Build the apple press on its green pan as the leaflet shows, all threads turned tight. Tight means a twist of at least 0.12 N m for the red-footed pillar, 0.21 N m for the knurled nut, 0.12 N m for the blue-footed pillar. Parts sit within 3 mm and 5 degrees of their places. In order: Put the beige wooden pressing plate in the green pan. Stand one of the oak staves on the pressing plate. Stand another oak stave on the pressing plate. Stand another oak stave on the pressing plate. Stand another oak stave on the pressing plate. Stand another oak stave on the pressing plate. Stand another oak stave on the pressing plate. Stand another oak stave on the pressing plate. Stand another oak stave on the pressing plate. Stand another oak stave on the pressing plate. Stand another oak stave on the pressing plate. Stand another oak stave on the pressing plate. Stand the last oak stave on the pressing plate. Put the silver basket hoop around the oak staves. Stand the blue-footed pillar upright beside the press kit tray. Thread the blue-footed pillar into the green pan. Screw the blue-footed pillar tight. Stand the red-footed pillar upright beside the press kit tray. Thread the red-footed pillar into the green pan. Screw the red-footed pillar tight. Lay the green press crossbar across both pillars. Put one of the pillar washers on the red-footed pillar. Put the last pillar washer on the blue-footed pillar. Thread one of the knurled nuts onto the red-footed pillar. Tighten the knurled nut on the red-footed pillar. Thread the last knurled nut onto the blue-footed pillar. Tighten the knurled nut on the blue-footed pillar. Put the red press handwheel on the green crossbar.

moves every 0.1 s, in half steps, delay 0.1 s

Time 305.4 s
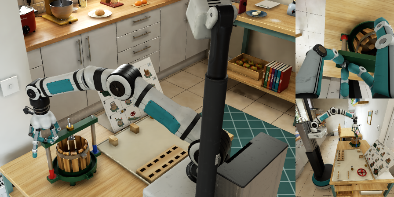C531 R395746577500600500600500504017t500483633i594469643m508513632r490513632l407470643e483652535

Rt500495500i510497493m504505500r497505500l490497494
Rt500494500i513496491m505506500r496505500l488496493
Ri513496491r497504500l489496492
Ri509497493l491497493
R504496500i506498495l492497493
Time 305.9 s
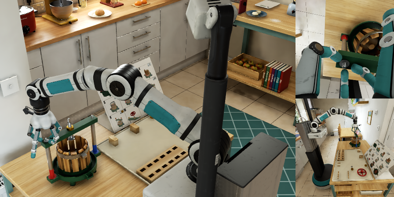C531 R395746576500600500600500504031t500476633i608465633m513519632r486519632l395466635e484652535

R504482500l495498496
R508462503i504499496l496499497
R529440517500504500500
R555428535500508500500
R581432556500514500500i504499497
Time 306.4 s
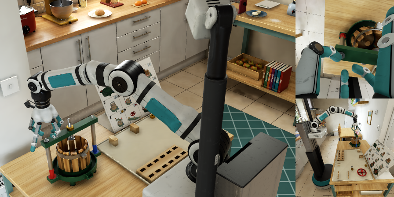C531 R399737579500600500600500502032t500476633i610464632m514519632r486519632l387463629e486648535

R598446567498516500500
R608462574498518500500i502499498
R609472576500520500500
R609480576500520498500
R609486576500520498500
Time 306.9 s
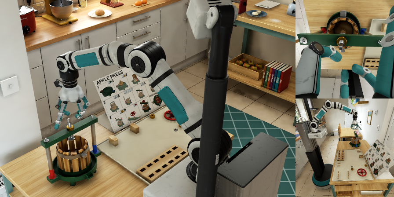C531 R425726598499600499599501486032t500476633i613463629m514519632r486519632l387463629e502633539

R611494577500522498500
R613498577500522500500
R611502577500522500500
R611506577502522498500
R611510577502522498500
